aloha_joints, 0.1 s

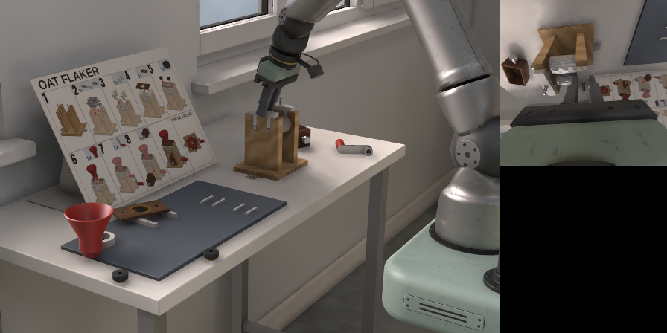R joints 15 27 -8 98 18 38 -35, 601 -193 150, 34 0 -94, 0 100 0, 20. Torso joints 514. Camera -352 1343 647, 51 -79 -33, -84 -55 1
[0.270, 0.476, -0.143, 1.710, 0.320, 0.661, -0.615, 0.18, 0.514]

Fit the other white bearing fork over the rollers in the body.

[0.271, 0.478, -0.142, 1.712, 0.321, 0.658, -0.616, 0.29, 0.514]
